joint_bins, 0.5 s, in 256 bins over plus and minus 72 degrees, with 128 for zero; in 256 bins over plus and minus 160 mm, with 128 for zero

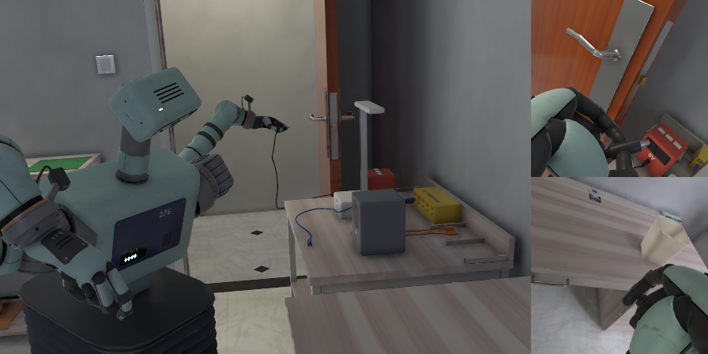R joints 101 107 -53 106 141 -90 55, 507 -334 273, -14 24 -96, 98 14 -10, 37, tips 13 5 95, 12 73 96, 5 37 62. L joints -51 28 108 84 126 -79 71, -38 738 265, 90 16 -41, 23 -97 11, 2, tips 12 -27 90, 15 -46 92, 5 -37 53. Torso joints 93. Base. Camera 1031 -632 574, -63 73 -26, 77 64 -6

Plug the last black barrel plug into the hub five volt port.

128 128 128 128 128 128 128 119 128 128 128 128 128 128 128 128 128 124 116 143 115 153 112 111 0 129 125 126 129 131 125 128 128 128 129 128 128 128
